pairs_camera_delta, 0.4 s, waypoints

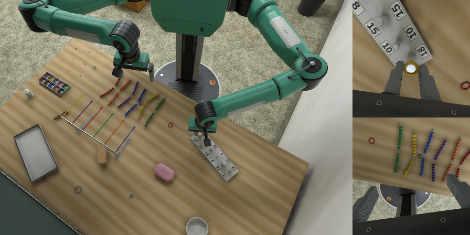R -152 -158 855, 0 41 91, -99 -16 7, 110. L 106 70 989, 0 41 91, -100 -7 4, 25. Base. Camera 1794, 0 -41 -91

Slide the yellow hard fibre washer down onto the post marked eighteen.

R: position x=+0 y=+0 z=+0 rotation rx=-0.1 ry=+0.0 rz=+0.0 | L: position x=+0 y=+1 z=+2 grip=-11
